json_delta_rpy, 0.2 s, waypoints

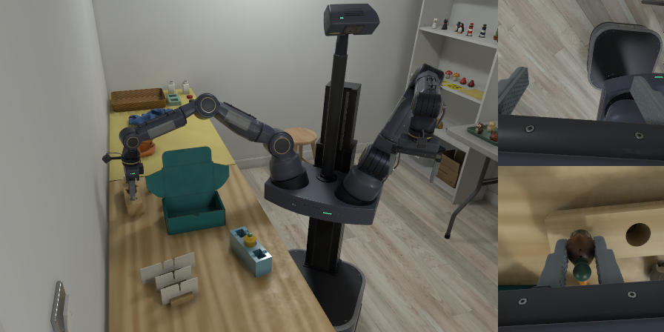R 469 -654 93, 7 -7 -99, -70 -71 0, 27. L 304 325 320, 0 0 -100, 0 -100 0, 110. Base. Camera 1485 307 917, -80 -36 -47, -41 91 1

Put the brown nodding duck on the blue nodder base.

{"right": {"position": {"x": 1.5, "y": 1.6, "z": 37.5}, "rotation": {"roll": 0.1, "pitch": 0.0, "yaw": 0.0}, "grip": 0.15}, "left": {"position": {"x": -0.1, "y": 0.1, "z": 0.0}, "rotation": {"roll": -0.1, "pitch": -0.1, "yaw": 0.0}}, "base": {"forward": 0.0, "left": 0.1, "turn_left": 0.0}}
